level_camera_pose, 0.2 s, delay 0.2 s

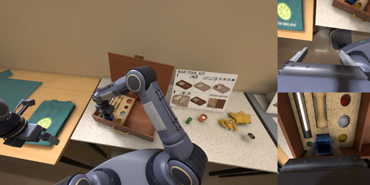R -216 698 375, 0 100 0, 94 0 -35, 49. L -391 464 135, 0 100 0, 99 0 -11, 110. Base. Head -14 50. Camera 765, 0 77 64, 100 0 0
R446674344500600500594500465049 L402616284500600500599500489110 B500500500 E500500

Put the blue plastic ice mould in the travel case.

R446677344500600500594500465042
